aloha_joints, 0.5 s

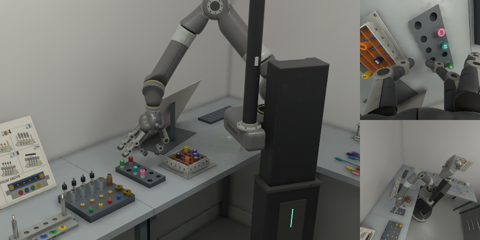R joints -60 34 11 117 -18 32 -22, 224 463 98, -1 6 -100, -4 100 6, 27, tips 0 -26 176, 30 118 163, 0 24 178, -30 125 157. Torso joints 857. Camera -1583 871 976, 89 -26 -37, -28 -96 1
[-1.051, 0.588, 0.192, 2.036, -0.314, 0.557, -0.393, 0.18, 0.000, -0.026, 0.176, 0.030, 0.118, 0.163, 0.000, 0.024, 0.178, -0.030, 0.125, 0.157, 0.857]

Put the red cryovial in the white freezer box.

[-1.101, 0.728, 0.106, 1.765, -0.284, 0.690, -0.202, 0.18, 0.000, -0.026, 0.176, 0.030, 0.121, 0.159, 0.000, 0.024, 0.178, -0.030, 0.125, 0.157, 0.858]
